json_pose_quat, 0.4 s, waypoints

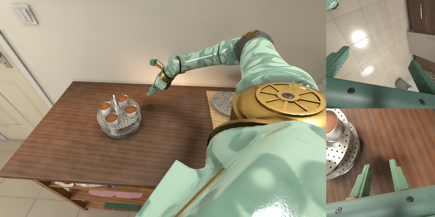R 498 -513 115, 56 24 -80, 38 -92 -1, 33. L 349 208 328, -19 48 -86, 4 88 48, 110. Base. Head -53 46. Camera 88 -65 609, 42 -56 -72, -80 -60 0
{"right": {"position": [0.498, -0.513, 0.115], "rotation": [0.065, -0.930, -0.183, -0.311], "gripper": 0.033}, "left": {"position": [0.349, 0.208, 0.328], "rotation": [0.098, 0.004, -0.964, -0.248], "gripper": 0.110}, "base": [0.000, 0.000, 0.000], "head": [-0.933, 0.798]}

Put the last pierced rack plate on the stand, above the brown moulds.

{"right": {"position": [0.505, -0.555, 0.076], "rotation": [0.070, -0.925, -0.206, -0.312]}, "left": {"position": [0.350, 0.208, 0.328]}}
